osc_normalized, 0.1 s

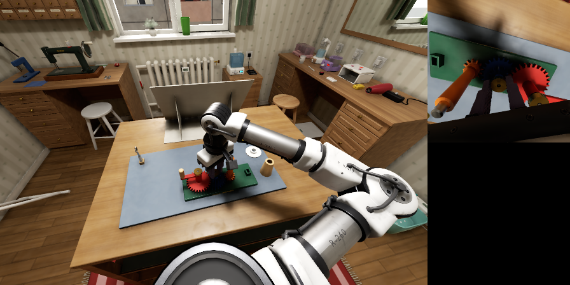R 582 -7 81, 0 0 -100, -67 74 0, 26. Base. Head 0 44. Camera 252 0 543, 72 0 -70, 0 -100 0

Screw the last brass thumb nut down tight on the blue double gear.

[0.000, 0.000, 0.000, 0.000, 0.000, -0.297, 1.00, 0.000, 0.000, 0.000, 0.000, 0.000]
